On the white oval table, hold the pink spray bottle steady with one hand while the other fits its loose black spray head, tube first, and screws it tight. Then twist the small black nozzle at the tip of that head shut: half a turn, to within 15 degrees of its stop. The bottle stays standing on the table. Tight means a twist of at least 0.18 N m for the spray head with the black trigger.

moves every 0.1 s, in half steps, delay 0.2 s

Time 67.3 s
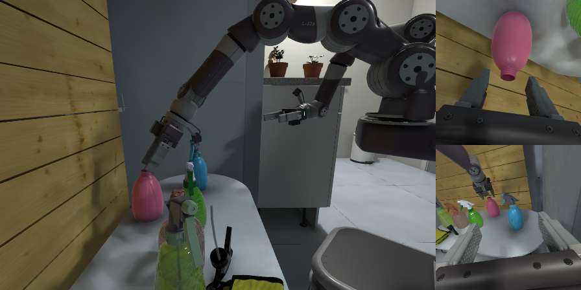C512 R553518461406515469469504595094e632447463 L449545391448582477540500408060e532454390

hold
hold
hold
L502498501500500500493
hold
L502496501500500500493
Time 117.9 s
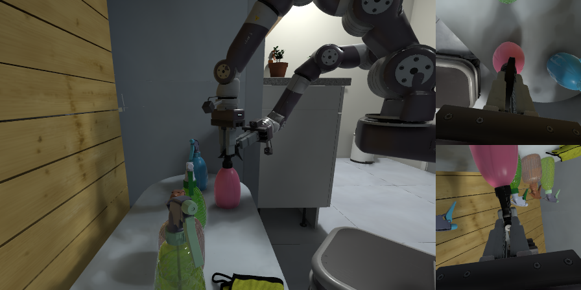C512 R515535414432525431569490428012e595464449 L506539407500600500434500575014e549430391

R499496502458516460500
R499496502463514468500
R499496502468512472500
R499496502474510474500
R499496502486506486500
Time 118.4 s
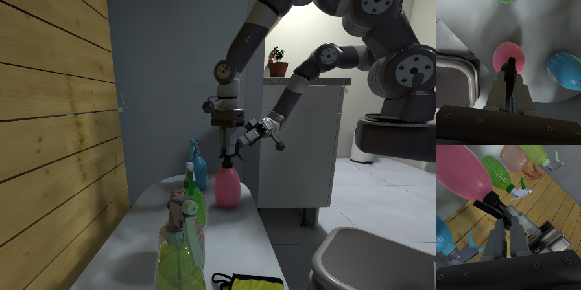C512 R516535414432524431542436436012e594463449 L506539407500600500434500575014e549430391

R499496502495502496500
hold
hold
hold
hold
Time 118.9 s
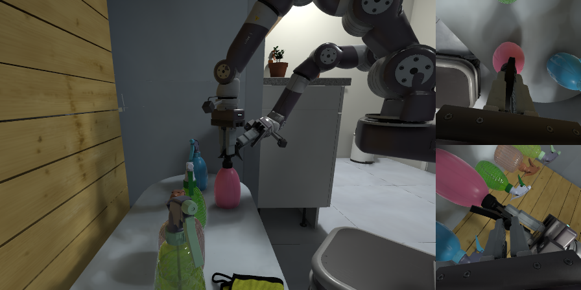C512 R516534414432525431533426441012e594463449 L506539407500600500434500575014e549430391

hold
hold
hold
hold
hold
